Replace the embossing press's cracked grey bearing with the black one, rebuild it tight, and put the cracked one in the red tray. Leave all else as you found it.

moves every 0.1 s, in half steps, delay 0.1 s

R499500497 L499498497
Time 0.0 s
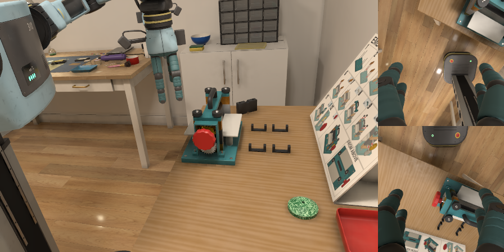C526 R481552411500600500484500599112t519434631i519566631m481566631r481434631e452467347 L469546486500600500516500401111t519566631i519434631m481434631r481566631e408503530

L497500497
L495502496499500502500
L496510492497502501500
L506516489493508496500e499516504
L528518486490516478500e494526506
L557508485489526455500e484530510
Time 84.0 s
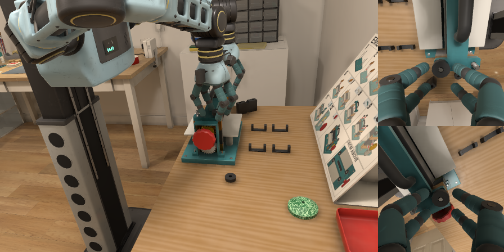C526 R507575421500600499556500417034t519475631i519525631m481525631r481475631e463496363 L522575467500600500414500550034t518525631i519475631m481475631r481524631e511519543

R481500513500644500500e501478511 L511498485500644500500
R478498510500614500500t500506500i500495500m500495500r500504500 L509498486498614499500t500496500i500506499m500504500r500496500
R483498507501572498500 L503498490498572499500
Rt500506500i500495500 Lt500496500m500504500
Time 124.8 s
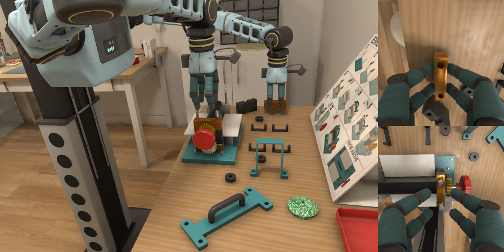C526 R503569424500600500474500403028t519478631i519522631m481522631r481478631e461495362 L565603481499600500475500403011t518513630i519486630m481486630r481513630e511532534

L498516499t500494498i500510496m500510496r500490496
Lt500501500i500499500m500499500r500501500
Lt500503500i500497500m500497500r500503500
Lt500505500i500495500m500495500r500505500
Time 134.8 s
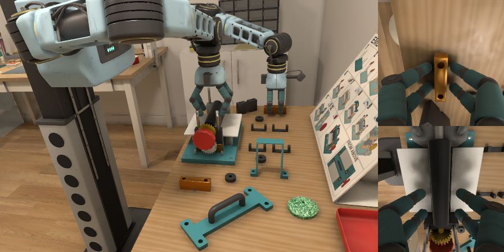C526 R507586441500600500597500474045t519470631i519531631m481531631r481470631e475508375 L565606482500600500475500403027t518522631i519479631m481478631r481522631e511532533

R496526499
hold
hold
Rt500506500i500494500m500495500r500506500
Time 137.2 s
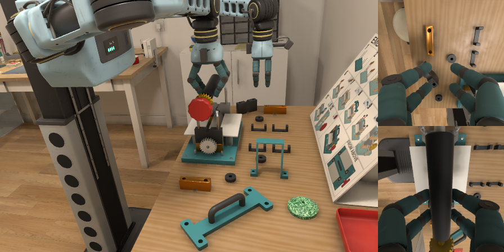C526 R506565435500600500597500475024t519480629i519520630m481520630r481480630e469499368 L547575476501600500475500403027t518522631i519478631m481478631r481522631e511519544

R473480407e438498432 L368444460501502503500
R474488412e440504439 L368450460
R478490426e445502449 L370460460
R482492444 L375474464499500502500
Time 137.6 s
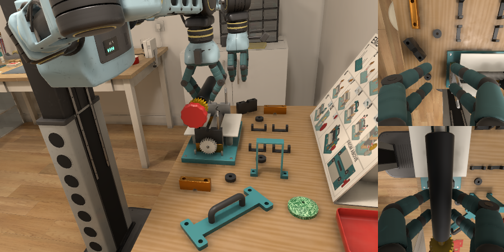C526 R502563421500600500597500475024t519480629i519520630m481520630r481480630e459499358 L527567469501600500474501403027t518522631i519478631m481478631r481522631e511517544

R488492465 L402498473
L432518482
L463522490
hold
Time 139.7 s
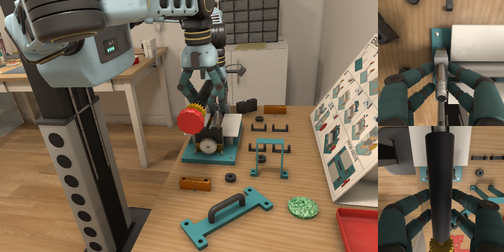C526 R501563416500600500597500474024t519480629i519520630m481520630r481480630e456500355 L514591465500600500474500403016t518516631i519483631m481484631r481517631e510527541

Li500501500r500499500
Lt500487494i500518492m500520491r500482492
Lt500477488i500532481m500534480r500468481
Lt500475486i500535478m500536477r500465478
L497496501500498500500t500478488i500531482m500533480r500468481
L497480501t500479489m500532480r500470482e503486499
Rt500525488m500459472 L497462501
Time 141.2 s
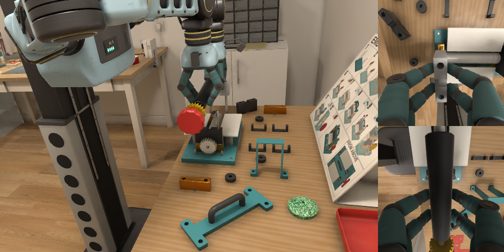C526 R501563416500600500597500474024t519480629i519520630m481520630r481480630e456500355 L514569465500600500475500403011t518513630i519485630m481487631r481514630e511517542

L518436485500528500500
L536454467500556500500
L556476451500584500500
L566496439500600500500
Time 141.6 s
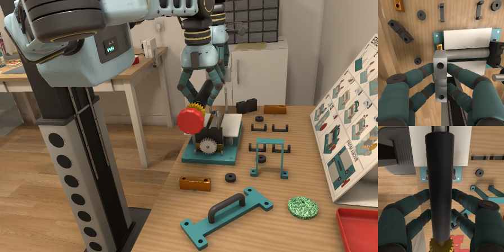C526 R501563416500600500597500474024t519480629i519520630m481520630r481480630e456500355 L517559462500600500458500409011t518513630i519485630m481487631r481514630e512514537

Ri500458471m500458471 L571508435500608500500
L574516433499612497500
L576520434499614497500
L576524434499614497500
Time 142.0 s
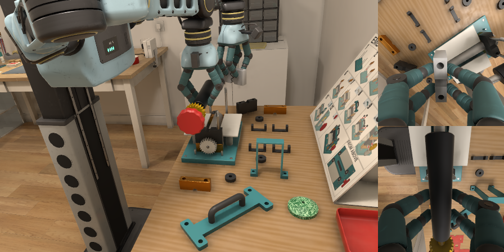C526 R501563416500600500597500474024t519480629i519520630m481520630r481480630e456500355 L529560451499600501415499447011t518513630i519485630m481487631r481514630e514514524

L573540435499610497500
L568560438497604497500
L556588451497584497500
L540608467497562497500
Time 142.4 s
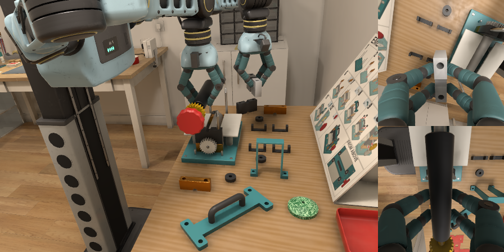C526 R501563416500600500597500474024t519480629i519520630m481520630r481480630e456500355 L541567441499600501400499504011t518513630i519485630m481487631r481514630e513517511

L523618482499536497500
L508618494
L500612500
L497604503
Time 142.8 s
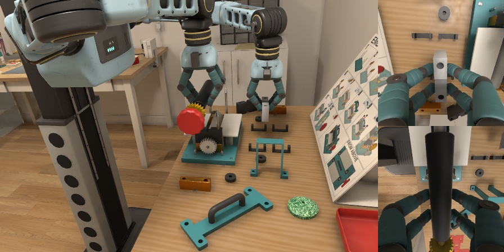C526 R501563416500600500597500474024t519480629i519520630m481520630r481480630e456500355 L545586437499600501403499525011t518513630i519485630m481487631r481514630e511525505

L497586503
L497566503499500497500
L497544503
L499528504t500484493i500524488m500525487r500476488
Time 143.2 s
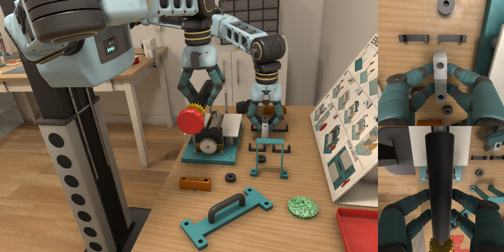C526 R501563416500600500597500474024t519480629i519520630m481520630r481480630e456500355 L545599437499600500403499525011t518513630i519485630m481487631r481514630e509531504

L497516503t500495498i500509497m500509497r500492497
Lt500501500i500499500m500499500r500501500
Lt500503500i500497500m500497500r500503500
Lt500504500i500495500m500495500r500504500
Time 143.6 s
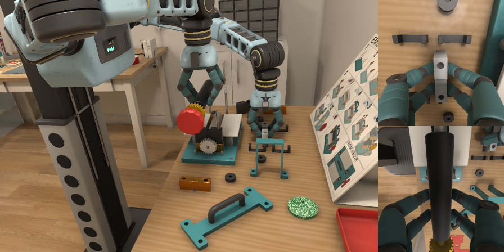C526 R501563416500600500597500474024t519480629i519520630m481520630r481480630e456500355 L545602437500600500403500526014t518515630i519484630m481485631r481516630e509532504

Lt500507500i500494500m500493500r500506500
hold
Li500497501r500503501
hold
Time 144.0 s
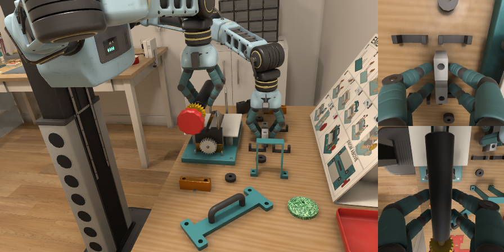C526 R501563416500600500597500474024t519480629i519520630m481520630r481480630e456500355 L545602437500600500403500526027t518521630i519478630m481479631r481521630e509532504

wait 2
Lt500500501
hold
L496496505
hold
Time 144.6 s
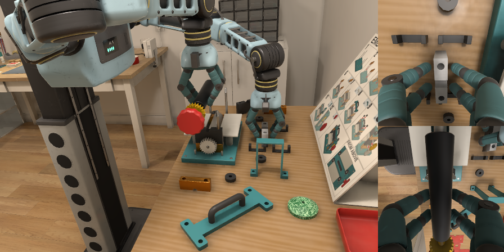C526 R501563416500600500597500474024t519480629i519520630m481520630r481480630e456500355 L545602437500600500403500526028t518522631i519478631m481478631r481522631e509532504

hold
hold
L497488503
L497476503
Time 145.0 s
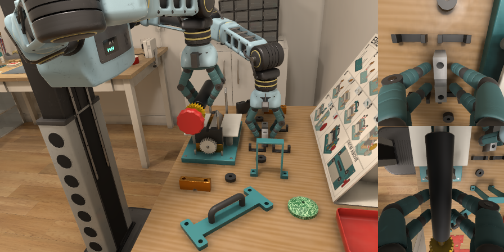C526 R501563416500600500597500474024t519480629i519520630m481520630r481480630e456500355 L545602437500600500403500526028t518522631i519478631m481478631r481522631e509532504

L497460503
L498450508500496500500
Rt500525489i500458470m500458469 L495446528500470500500
L493450554500440500500
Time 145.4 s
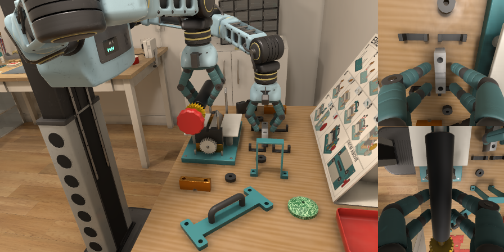C526 R501563416500600500597500474024t519480629i519519630m481520630r481480630e456500355 L545595438500600500402500522028t518522631i519478631m481478631r481522631e511528507

L492462577500412500500
L492476590500398500500
Ri500458472m500459471 L491486594500390500500
L490492596499388502500
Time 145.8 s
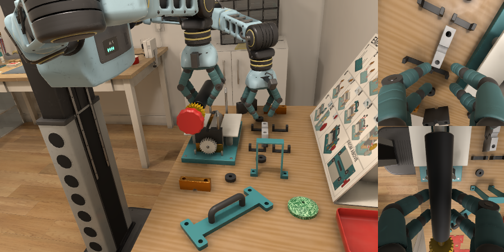C526 R501563416500600500597500474024t519479630i519519630m481519630r481480630e456500355 L544590451501600500404501472028t518522631i519478631m481478631r481522631e513527521

L490494596499388502500
L490496596499388502500
L490496596501388503500
L488496595501388503500
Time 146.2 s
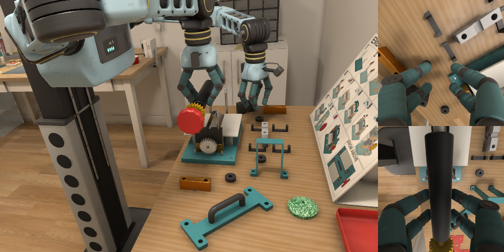C526 R501563416500600500597500474024t519479630i519519630m481519630r481480630e456500355 L543590465501600499438500421028t518522631i519478631m481478631r481522631e512527536

L488496595501388503500
L488498595501388503500
L490500591500392500500
L492506584500400500500
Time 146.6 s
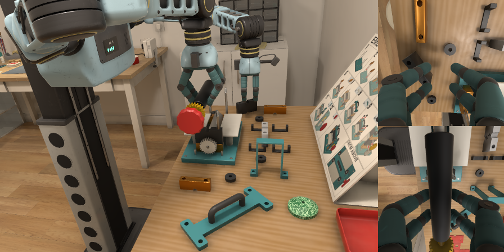C526 R501563416500600500597500474024t519479630i519519630m481519630r481480630e456500355 L542589480500600499495499400028t518522631i519478631m481478631r481522631e508527549

L493514567500420500500
L493520548501442503500e484500531
L495516530501466503500
L496510513
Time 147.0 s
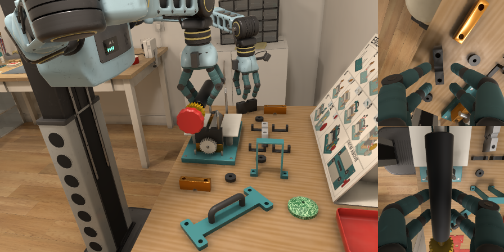C526 R501563417500600500597500474024t519479630i519519630m481519630r481480630e456500355 L541592489500600499532499405028t518522631i519478631m481478631r481522631e504527557

hold
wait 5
L496498499
hold
hold
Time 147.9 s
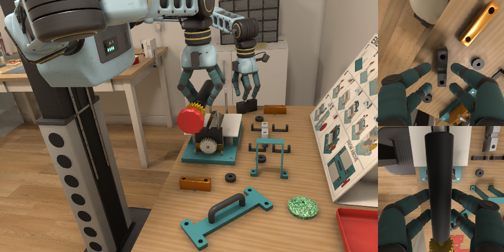C526 R501563416500600500597500474024t519479630i519519630m481519630r481480630e456500355 L541593490500600500535500406028t518522631i519478631m481478631r481522631e504527557

hold
L500506500
L501516498501502498500
L501534498
L498546499
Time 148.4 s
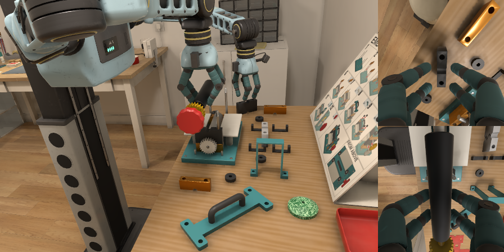C526 R501563416500600500597500474024t519479630i519519630m481519630r481480630e456500355 L541594489500600500534500406028t518522631i519478631m481478631r481522631e504528556

L498546499
L498536499t500494500i500505500m500505500r500494500
L497522501500500500500
Lt500494500i500505500m500505500
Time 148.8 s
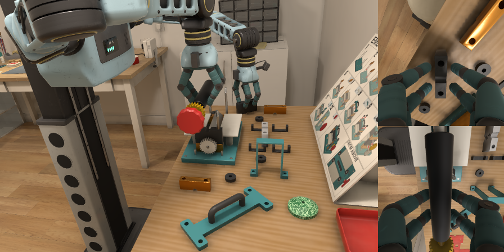C526 R501563416500600500597500474024t519479630i519519630m481519630r481480630e456500355 L541601489500600500534500406024t518520632i519479631m481479631r481520631e504531555

Lt500495500i500505500m500505500r500495500
Li500505500m500505500r500496500
Lt500494498i500508498m500507498r500492498
Lt500485493i500522490m500521491r500478490
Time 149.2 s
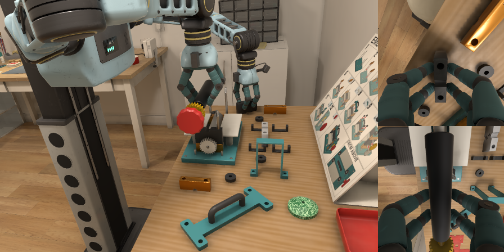C526 R501563416500600500597500474024t519479630i519519630m481519630r481480630e456500355 L541602489500600500534500406015t518515632i519484632m481484631r481515632e504531555

Lt500479489i500530483m500529484r500470483
Lt500484492i500525487m500524488r500476487
Lt500486494i500522489m500522489r500479489
L498496499t501487494m500521490
L498484499
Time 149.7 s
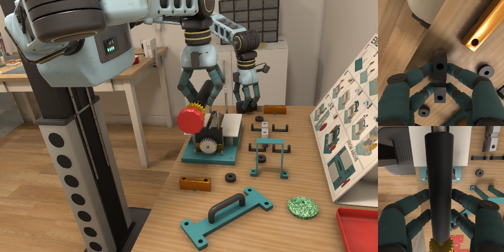C526 R501563416500600500597500474024t519479630i519519630m481519630r481480630e456500355 L541602489500600500534500406012t518513630i519485631m481485631r481513631e504531555

L498468499
L497436501i500523489m500522489
L496406501
L489380494500504500500t500486494i500524488m500523489r500478489
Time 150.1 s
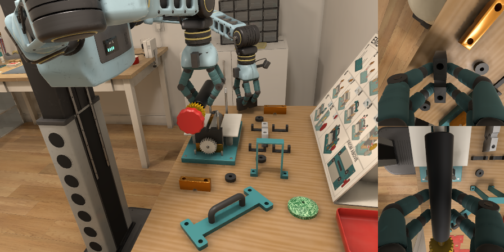C526 R501563416500600500597500474024t519479630i519519630m481519630r481480630e456500355 L541594489500600500534500406012t519513630i519485631m481485631r481513631e504528556

Rt500524490i500459472 L480366485500510500500
L460368468500524500500
L441380449500536500500
L419404432502550501500
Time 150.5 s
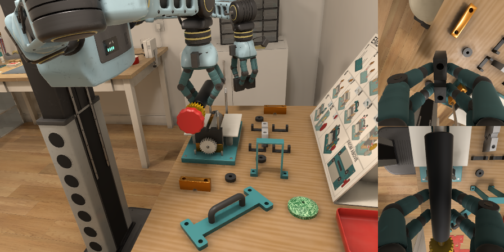C526 R501563417500600500597500474024t519479630i519519630m481519630r481480630e456500355 L537574485501600500524499403012t519513630i519485631m481485631r481513631e505521556

L406424420501558503500
L397444415501564503500e529476436
L399460415501562503500
L414480428499554502500
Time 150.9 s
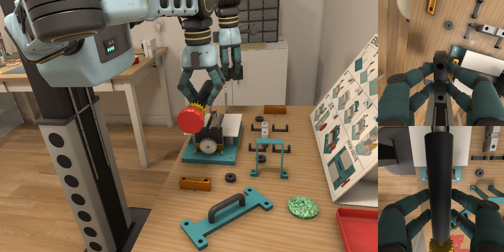C526 R501563416500600500597500474024t519479630i519519630m481519630r481480630e456499355 L522564472501600500492500400012t519513630i519485631m481485631r481513631e509517547

L433498447499540502500
L457504470499524502500
hold
hold
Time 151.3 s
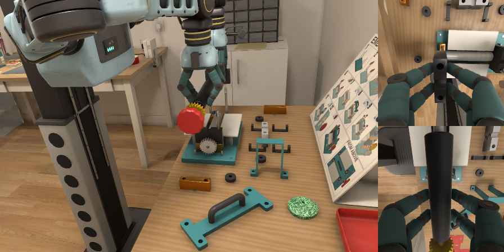C526 R501563416500600500597500474024t519479630i519519630m481519630r481480630e456499355 L514564465500600501475501403012t519513630i519485631m481485631r481513631e511517541

hold
hold
L498502499502502501500
L497508497504504499500
L497516497
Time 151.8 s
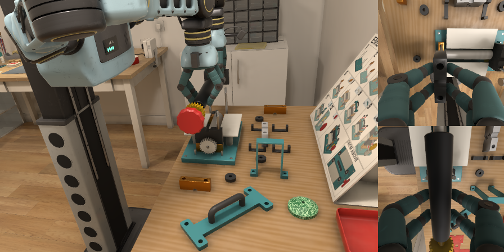C526 R501563416500600500597500474024t519479630i519519630m481519630r481480630e456499355 L514564465500600501474501403012t519513630i519485631m481485631r481513631e512518540

L498522499
L497526501
L497528503
L497530501
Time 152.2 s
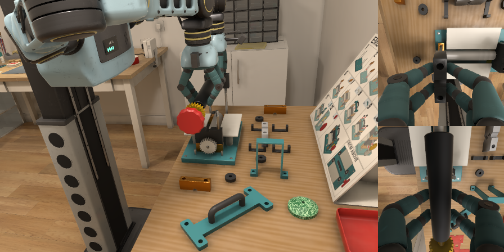C526 R501563416500600500597500474024t519479630i519519630m481519630r481480630e456499355 L514568465500600503473502404012t519513630i519485631m481485631r481513631e512519540

L497528501
L497520501
hold
Lm501523488r501477488
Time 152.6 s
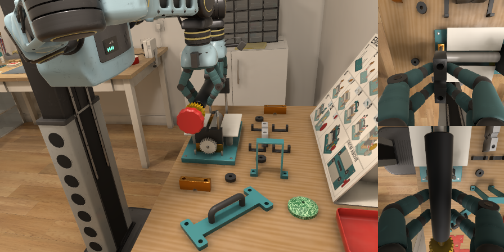C526 R501563416500600500597500474024t519479630i519519630m481519630r481480630e456499355 L514571465500600502473502404012t519513630i519485631m481485631r481513631e512520540

hold
Li501524487r501477488
Li501525487m501524488
L497502501t500485494i501527486m501525487r501475487
L497490503t500484493i501528485m501527486r501474486
L495488503m501527485r501474485
L495494503i501528485
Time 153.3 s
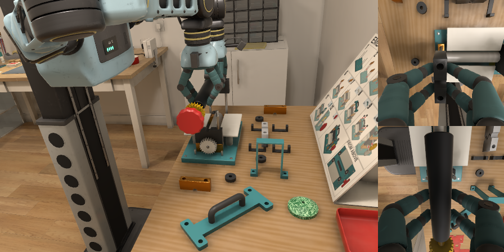C526 R501563416500600500597500474024t519479630i519519630m481519630r481480630e456500355 L514571465500600502473502404012t518513630i519485630m481485630r481513631e512520540

L496502501i501528485m501527486r501474486
L496512501
L497512501
hold
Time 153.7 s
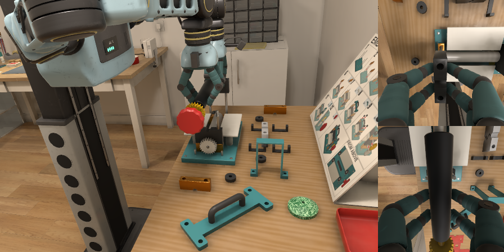C526 R501563416500600500597500474024t519479630i519519630m481519630r481480630e456499355 L514571465500600502473502404011t518513630i519485630m481485630r481513631e512521540

hold
L497500501
hold
hold
L497518501
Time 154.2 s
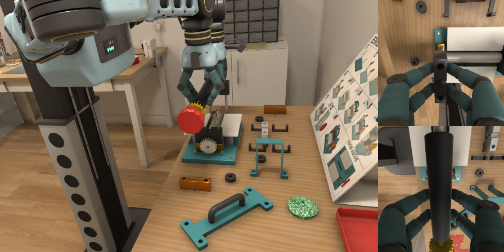C526 R501563416500600500597500474024t519479630i519519630m481519630r481480630e456499355 L514572465500600502473502404011t518513630i519485630m481485630r481513631e512521540

L497540501
L497562501
L497572501
L497574501
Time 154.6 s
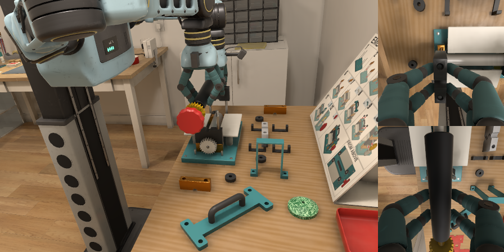C526 R501563416500600500597500474024t519479630i519519630m481519630r481480630e456499355 L514580465500600503473502404011t518513630i519485630m481485630r481513631e511524540

L496568501
L496554501
Ri500460473m500460472r500541474 L496538501t500488495i501521490m501520490r501480490
L497522501t500496498i500508497m500507497r500493497
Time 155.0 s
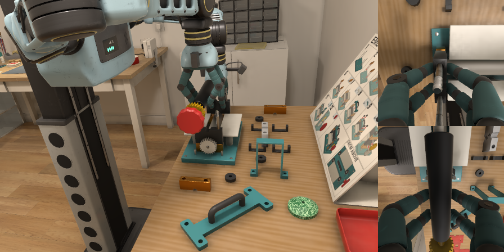C526 R501563416500600500597500474024t519479630i519519630m481519630r481480630e456499355 L514590465500600503473502404012t518513630i519485631m481485630r481513631e511529540

Lt500501500i500499500m500499500r500501500
Lt500503500i500497500m500497500r500503500
Lt500505500i500495500m500495500r500505500
Lt500508500i500494500m500494500r500508500
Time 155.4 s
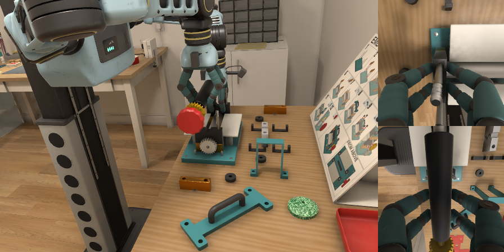C526 R501563416500600500597500474024t519479630i519519630m481519630r481480630e456499355 L514591465500600502473502404018t518516630i519482631m481482631r481516631e510529540

Lr500506500
L497498501t500504500i500498500m500498500
hold
hold
L497482501
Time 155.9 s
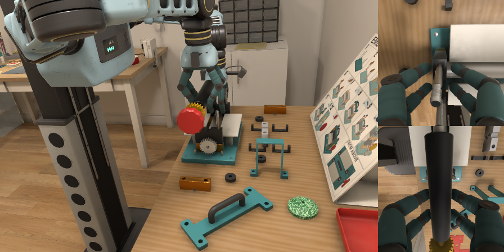C526 R501563416500600500597500474024t519479630i519519630m481519630r481480630e456499355 L514591465500600502473502404028t518522630i519477631m481478631r481522631e510529540

L497462501
L497438501
L497420501
L497408501
